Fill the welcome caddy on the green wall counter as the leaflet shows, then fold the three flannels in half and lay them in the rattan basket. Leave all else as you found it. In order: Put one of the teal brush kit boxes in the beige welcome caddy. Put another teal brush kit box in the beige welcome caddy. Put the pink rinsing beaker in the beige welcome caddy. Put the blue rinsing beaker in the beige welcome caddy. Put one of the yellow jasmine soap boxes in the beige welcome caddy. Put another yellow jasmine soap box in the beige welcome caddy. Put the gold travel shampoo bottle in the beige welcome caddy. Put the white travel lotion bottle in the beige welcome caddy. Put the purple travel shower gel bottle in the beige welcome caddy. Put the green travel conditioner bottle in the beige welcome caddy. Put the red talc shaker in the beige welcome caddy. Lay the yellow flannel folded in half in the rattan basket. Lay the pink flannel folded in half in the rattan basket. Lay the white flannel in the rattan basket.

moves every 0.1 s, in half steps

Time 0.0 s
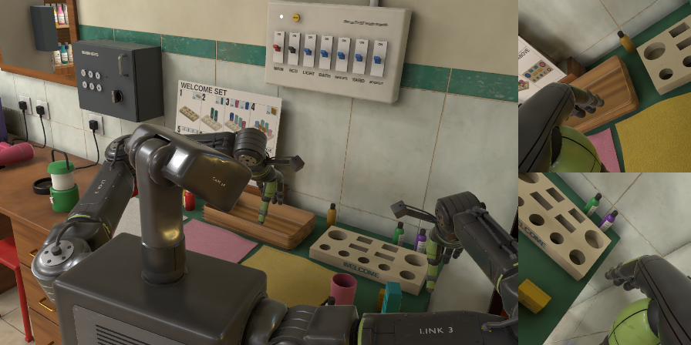C523 R595639446500600500539500592096t515488623i521606624m504606625r487607622l472604602e587595347 L509630491500600499461499408096t515512623i521394624m504394625r487393622l472396602e425596487

R497498499 L497498499
hold
Ri501500500r500489501l500498501
Ri502500500m501500500r500458494l502476507
Ri502500500m502500500r502437467l506446496
Rm502500500r503450448l507440468
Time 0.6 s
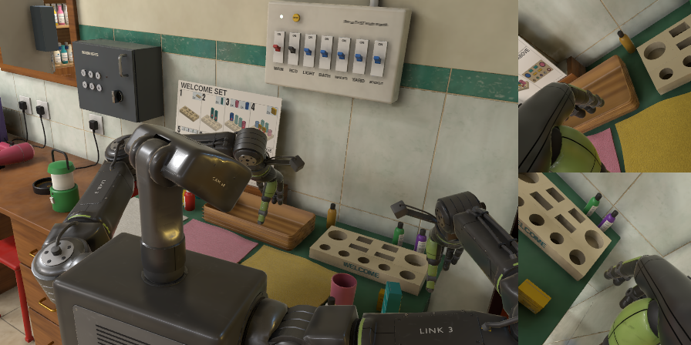C523 R595639446500600500539500592096t515488623i523605624m505606625r488561613l474576609e587595347 L509630491500600499461499408096t515512623i521394624m504394625r487393622l472396602e425596487

Rl505462455
Rl501489465
Rl500500486
Rt500501500i500499500m500499500r500501495l500501494
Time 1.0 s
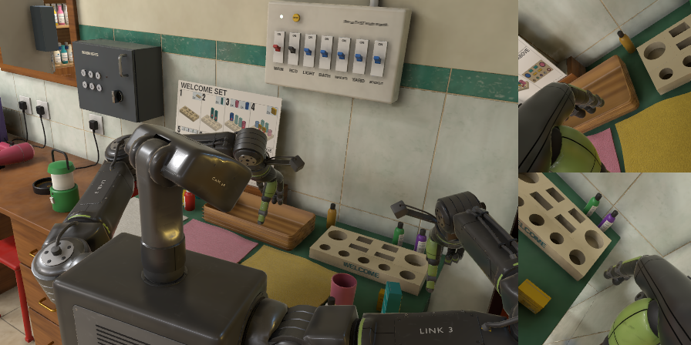C523 R595639446500600500539500592096t515488623i523606624m506606625r490539571l478538563e587595347 L509630491500600499461499408096t515512623i521394624m504394625r487393622l472396602e425596487

R495490496500504500500t500512501i500485501m500488500
R491480494500512500500
R487470492499518498500t500514501i501487500m500488500
R483464489499524498500t500512500i501490500m500488500
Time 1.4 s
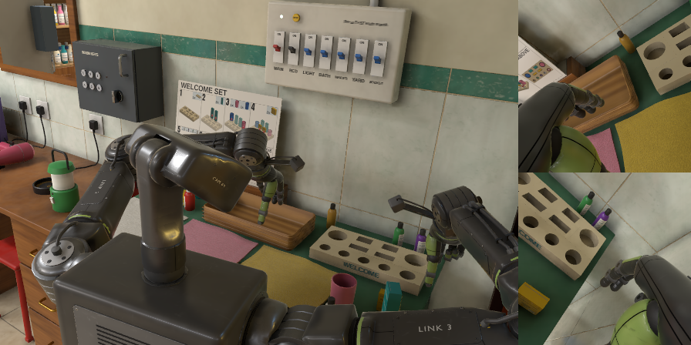C523 R594636445500600500546500589077t515501624i523590625m506594625r490540566l478539560e586592347 L509630491500600499461499408096t515512623i521394624m504394625r487393622l472396602e425596487

R481466489500528500500t500506500i500495500m500489500
R481474489500530500500t500505500i500496500m500495500
R479486490500530500500i500499500
R479494490500528500500t500511500i500495500m500497500r500500498l500501499
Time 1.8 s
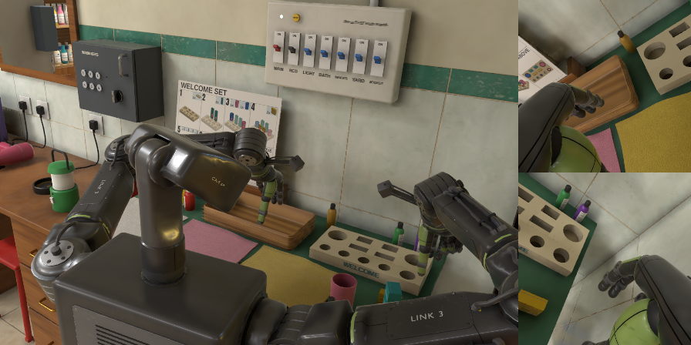C523 R590631443500600500565500576061t515509624i524584625m506585625r490540566l478539560e582584347 L509630491500600499461499408096t515512623i521394624m504394625r487393622l472396602e425596487

R479500490499528498500t500501500i500499500m500499500r500500499
R481500489499530498500t500509499i499494500m500494499r500500499
R478500488500530500500t500497500i500501500m500499500r500500501l501500501
R478500488500528500500
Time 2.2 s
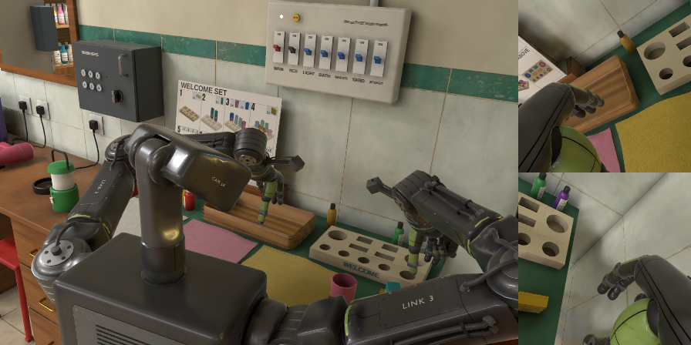C523 R586631440500600500580499560050t515516624i523579625m506581625r490540565l479539559e577576349 L509630491500600499461499408096t515512623i521394624m504394625r487393622l472396602e425596487

R481500489500528500500m500502500
R481500489500530500500
R478500488500530500500
R478500488500528500500
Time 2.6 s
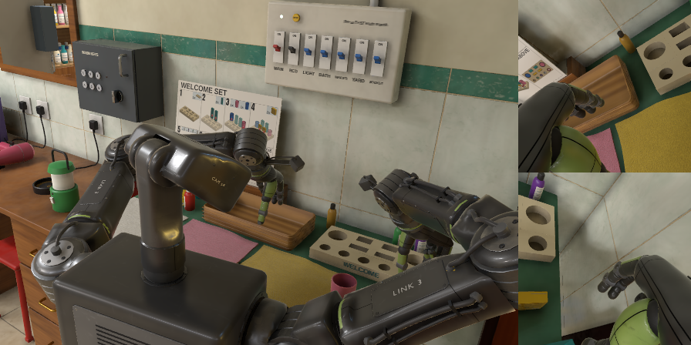C523 R582632438500600501591499541057t515511625i524582625m506582625r490540566l479539560e573570353 L509630491500600499461499408096t515512623i521394624m504394625r487393622l472396602e425596487

R478500488498528501500e487478523
R479500490498528501500e497490524
R481500489500528500500e504498524
R481500489500530500500e505500526
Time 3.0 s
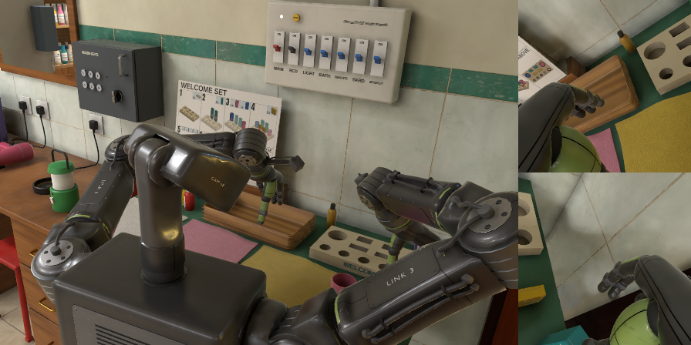C523 R578632436500600500598500520057t515511625i524582625m506582625r490540566l479539560e571567358 L509630491500600499461499408096t515512623i521394624m504394625r487393622l472396602e425596487

R478498488500530500500e506502527
R478498488499528498500e506502527
R478500488500528500500e499496527
R479500490500530500500e496492527
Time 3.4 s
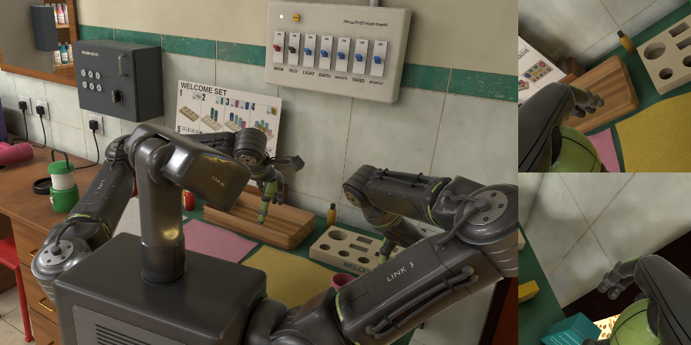C523 R574633434500600501600500498057t515511625i524582625m506582625r490540566l479539560e572566363 L509630491500600499461499408096t515512623i521394624m504394625r487393622l472396602e425596487

R482500491500526500500e499498524
R486500493498518501500e502502518
R489498495498510501500e502502511
R495498496500504500500
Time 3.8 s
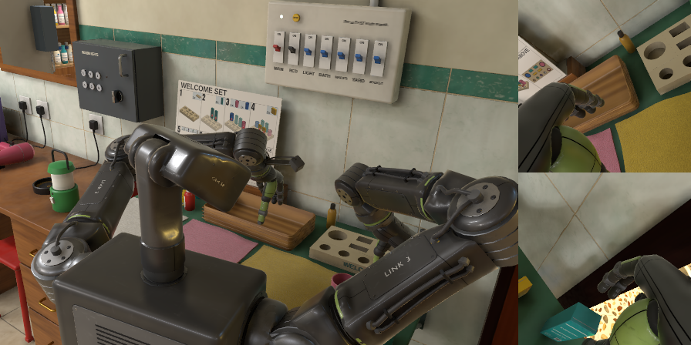C523 R571633432500600500599500483057t515511625i524582625m506582625r490540566l479539560e572566367 L509630491500600499461499408096t515512623i521394624m504394625r487393622l472396602e425596487

hold
R497498499
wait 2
R497496499
R494494499
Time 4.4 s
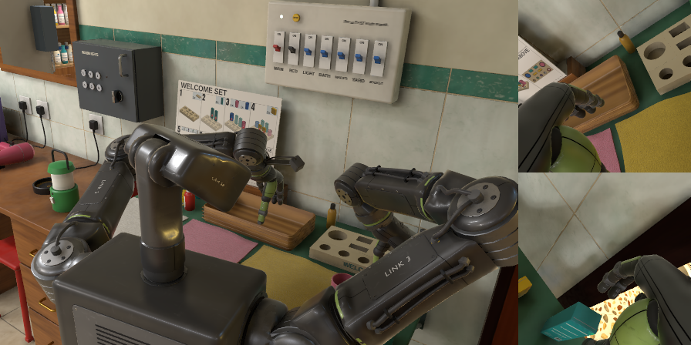C523 R571633432500600500599500483057t515511625i524582625m506582625r490540566l479539560e572566367 L509630491500600499461499408096t515512623i521394624m504394625r487393622l472396602e425596487

hold
hold
Rt500502500i500499500m500499500
R497504499t500506500i500495500m500495500
R497512499
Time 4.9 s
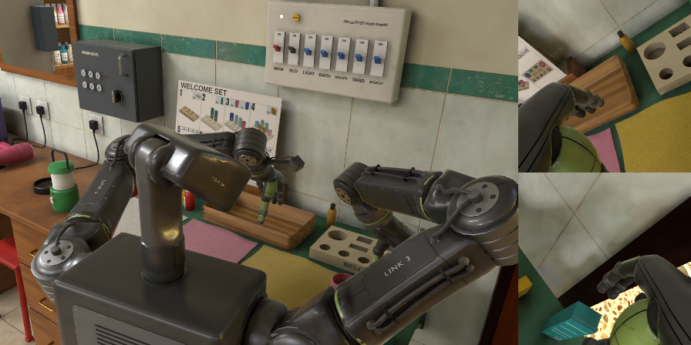C523 R571633432500600500599500483053t515513625i524581625m506581625r490540566l479539560e572566367 L509630491500600499461499408096t515512623i521394624m504394625r487393622l472396602e425596487

R498518501i500495500m500495500
R498520501t500502500i500499500m500499500
R497524499t501509499i500496500m500496500r500500498l500500498
R497524499t500503500i500498500m500499500r500500499l500500499
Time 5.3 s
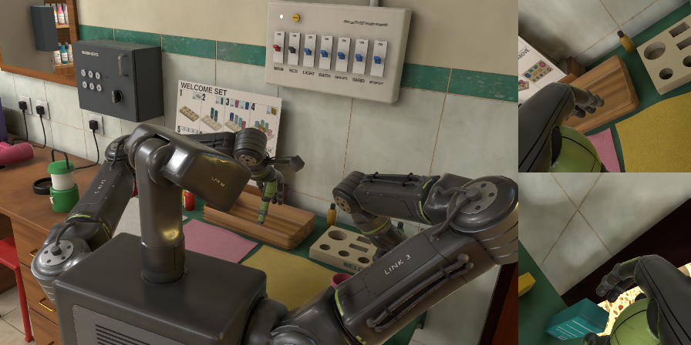C523 R571638433500600500599500483043t515519624i524576625m506576625r490540566l479539559e573567370 L509630491500600499461499408096t515512623i521394624m504394625r487393622l472396602e425596487

R498522501t500510498i499494499m500494499r500500498l500500498
R498522501t499496500i500501500m500501500r500500501l500500501
R497518499
R497512499t500494501
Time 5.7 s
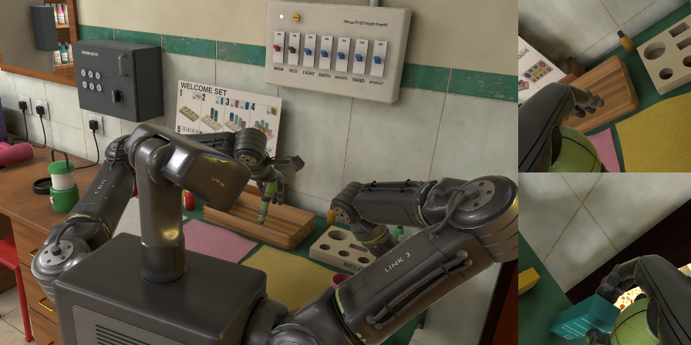C523 R571643433500600500599500483040t515520624i523574625m506575625r490540565l479539559e574568372 L509630491500600499461499408096t515512623i521394624m504394625r487393622l472396602e425596487

hold
R499500498
Rt500506500i500495500m500496500
hold
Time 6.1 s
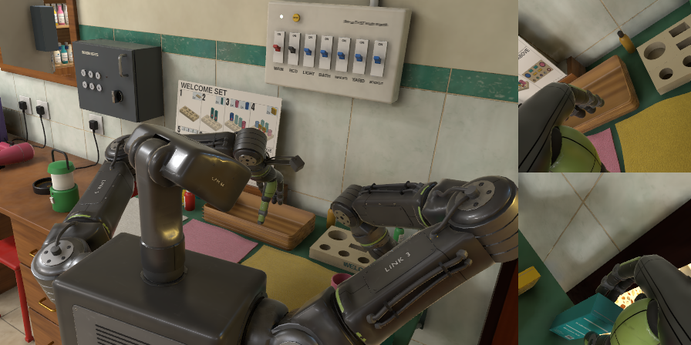C523 R571644433500600500599500483041t515519624i524574625m506575625r490540566l479539560e574568372 L509630491500600499461499408096t515512623i521394624m504394625r487393622l472396602e425596487

Rt500506500i500495500m500496500
Rt500504500i500495500m500496500
Rt500504500i500495500m500496500
Rt500504500i500495500m500496500
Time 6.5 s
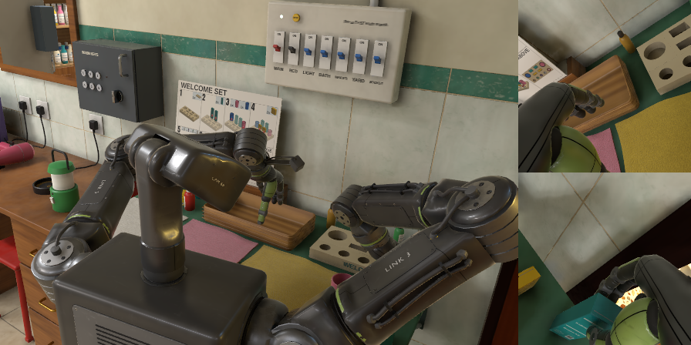C523 R571644433500600500599500483028t515526624i524567625m506569625r490540566l479539560e574568372 L509630491500600499461499408096t515512623i521394624m504394625r487393622l472396602e425596487

Rt500504500i500495500m500496500
Rt500499500i500499500m500496500
Rt500499500m500496501
Rt500503499i500498499m501500500
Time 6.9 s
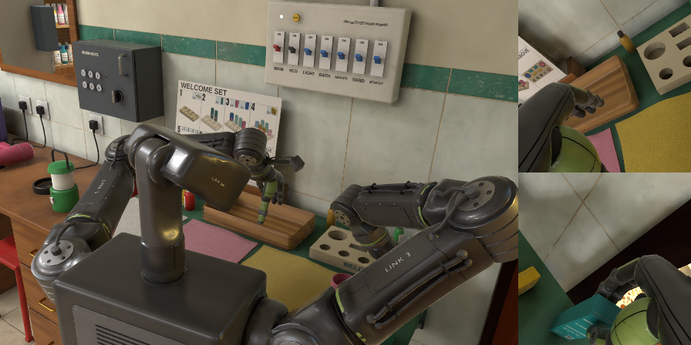C523 R571644433500600500599500483025t515526625i524565626m506565625r490540566l479539560e574568372 L509630491500600499461499408096t515512623i521394624m504394625r487393622l472396602e425596487

Rt501512497i499494498m500498498r500500499l500500499
Rt502520495i499491498m500494497r500500497l500500497
Rt502523493i498488497m499491496
Rr500500497l501501497
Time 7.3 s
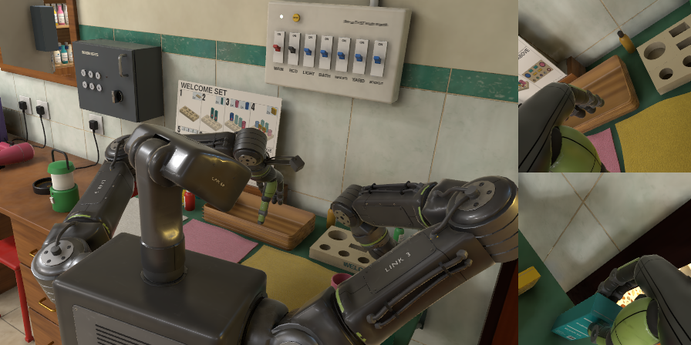C523 R571644433500600500599500483021t515529624i524564626m506566625r490540563l479539557e574568372 L509630491500600499461499408096t515512623i521394624m504394625r487393622l472396602e425596487

Rm500490496r500500497l501501498
Rr500500497l501501498
Rr500500497l500500498
hold
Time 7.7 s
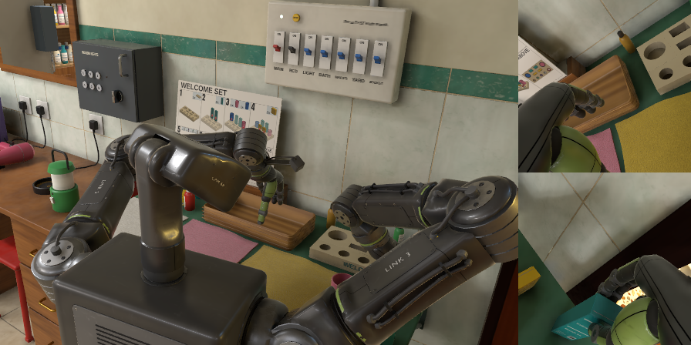C523 R571644433500600500599500483021t515529624i523564626m507565625r490540560l479540554e574568372 L509630491500600499461499408096t515512623i521394624m504394625r487393622l472396602e425596487

Rt503521493r500501497l500500498
R497496499
R497488499e503494501 L496488498e500490500
R497472499m499491497r499501499l500501498e503478501 L496472498e500474500
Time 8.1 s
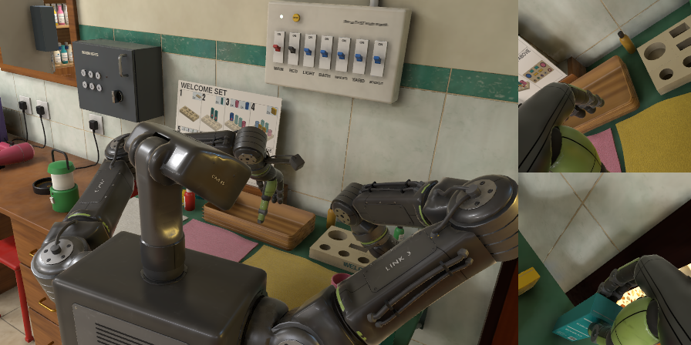C523 R571643433500600500599500483021t515529624i524564626m507565625r491541557l479541552e574568372 L509628491500600499461499408096t515512623i521394624m504394625r487393622l472396602e425595486

R497456499e502464499 L497456499e500460500
R497446499e499456496 L497448499e502456499
R497448499r500501499e498456497 L497450499e502456499
R497454499e499458498 L499454498e502458499
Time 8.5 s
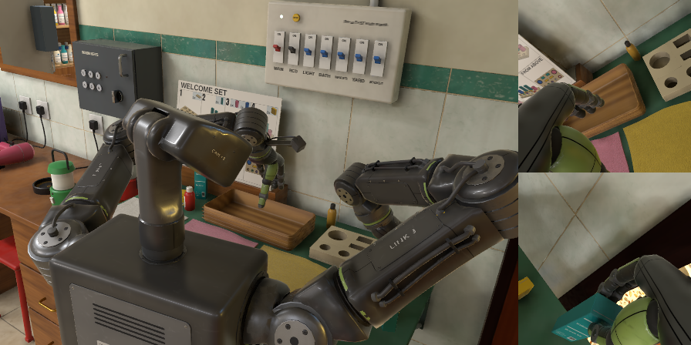C523 R571632433500600500599500483021t515529624i523564626m506565625r490542556l478541551e574559371 L509618491500600499461499408096t515512623i521394624m504394625r487393622l472396602e425586486

R496460498e501462502 L497460499e500462500
R497466499e502462503 L497466499e499466503
R497480499e504472507 L497480499e499476503
Re503490505
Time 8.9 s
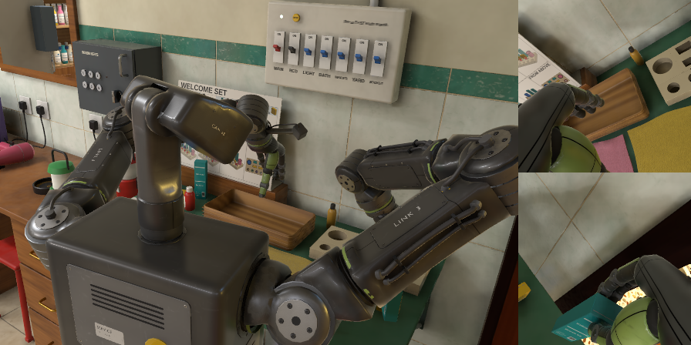C523 R571627433500600500599500483021t515529624i523564626m506565625r490542556l478541551e574551372 L509612491500600499461499408096t515512623i521394624m504394625r487393622l472396602e425579487

hold
hold
hold
L496496498
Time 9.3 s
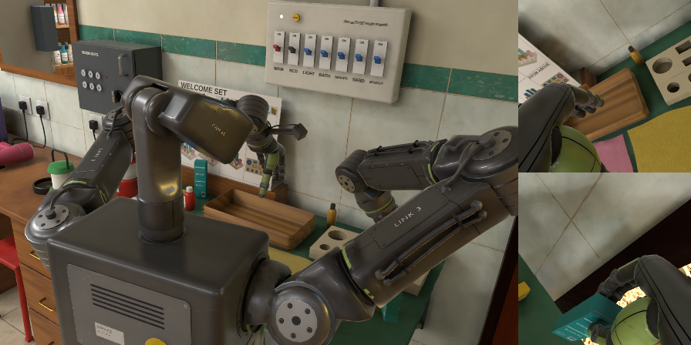C523 R571627433500600500599500483021t515529624i523564626m506565625r490542556l478541551e574551372 L509612491500600499461499408096t515512623i521394624m504394625r487393622l472396602e425579487

B503503495
B510510482
B520518466
B529526451
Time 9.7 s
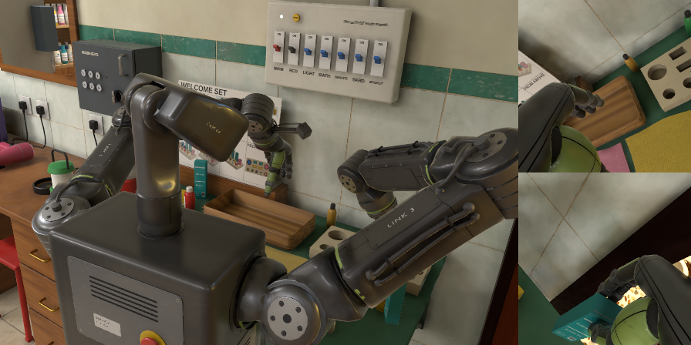C523 R572626431500600501597500476021t515529624i523564626m506565625r490542556l478541551e572551372 L514612494500600500454500411096t515512623i521394624m504394625r487393622l472396602e428579494

B536532441
B540535435
B542536432
B540534433
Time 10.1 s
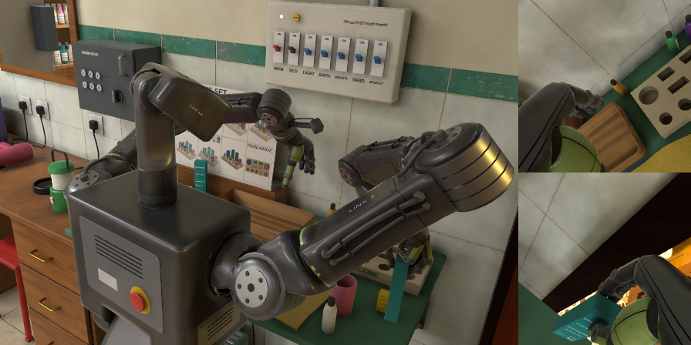C523 R573627433500600500590500457021t515529624i523564626m506565625r490542556l478541551e562551373 L528612505500600499438499422096t515512623i521394624m504394625r487393622l472396602e444579520

B536531439
B530527449
B522520463
B513512478
